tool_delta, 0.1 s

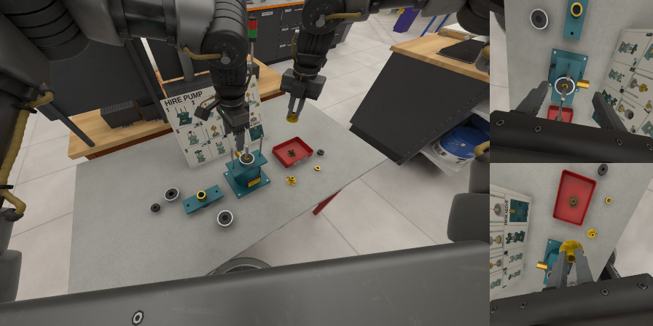R 161 326 458, 0 100 0, 87 0 -50, 14. L -35 354 367, 0 100 1, -48 -1 88, 74. Base. Head -6 53. Camera 607, 0 79 61, 100 0 0

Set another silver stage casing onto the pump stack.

R452466500500500500493 L556514499501500502500 B500500500
